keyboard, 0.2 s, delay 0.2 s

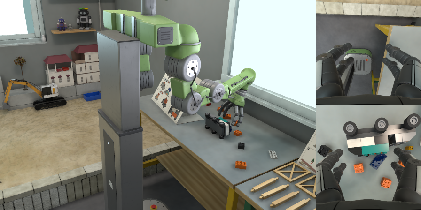R 405 707 1440, -32 94 -12, -38 -1 92, 112, tips 19 -64 147, 18 64 147, -18 64 147, -18 -64 147. L -229 739 1843, 0 100 0, 86 0 50, 72, tips 18 44 147, 18 -44 146, -18 -43 147, -18 43 147. Base. Camera 798, 1 40 92, 100 -2 0

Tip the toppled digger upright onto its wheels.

R> a1 f5 L> x1
